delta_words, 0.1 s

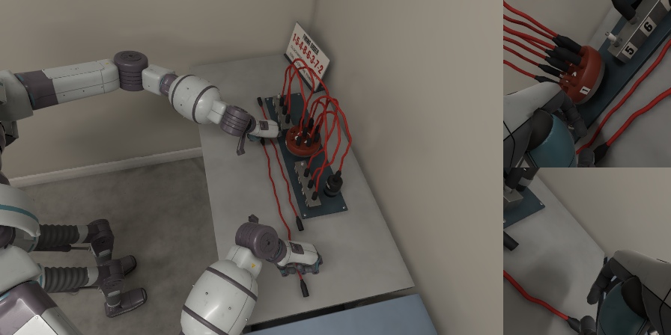R 143 960 227, 9 95 -30, 99 -5 15, 10, tips 24 37 133, 26 80 135, 9 54 93. L 44 987 757, -8 91 40, -98 0 -21, 9, tips 24 -37 134, 26 -80 135, 9 -54 93. Base. Camera 1835, 0 85 53, 100 0 0

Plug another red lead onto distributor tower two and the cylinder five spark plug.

R right 11 down 20 near 17 tipnear 5 ccw 2 tipleft 1 open 1t500500500i500500500m500500500 L down 1 tipaway 0 close 1t500500500i500500500m500500501 B500500500
